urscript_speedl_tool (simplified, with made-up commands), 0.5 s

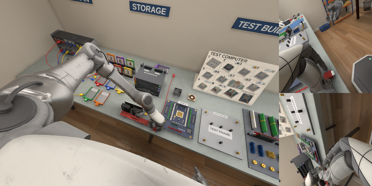R 274 667 8, -43 -32 85, 22 87 44, 9, tips 16 33 135, 16 68 135, 7 47 80, -11 44 71. L 98 740 240, -9 98 -17, -89 0 45, 14, tips 15 -29 134, 16 -73 136, 7 -47 79, -11 -44 71. Base. Head 22 55. Camera 756, 0 82 57, 100 0 0

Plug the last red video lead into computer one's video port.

right: speedl(in_tool([0.000, 0.000, 0.000, 0.00, 0.00, 0.00]), a=5)
right: rq_move(234)
right: set_thumb([0.000, 0.000, 0.000])
right: set_index([0.000, 0.000, 0.000])
right: set_middle([0.000, 0.000, 0.000])
right: set_ring([0.000, 0.000, 0.000])
left: speedl(in_tool([-0.012, -0.003, 0.001, -0.01, 0.00, 0.05]), a=5)
left: rq_move(215)
left: set_thumb([0.000, -0.005, -0.002])
left: set_index([0.000, 0.000, 0.000])
left: set_middle([0.000, 0.000, 0.000])
left: set_ring([0.000, 0.000, 0.000])
set_base([0.000, 0.000, 0.000])
set_head([0.00, 0.00])
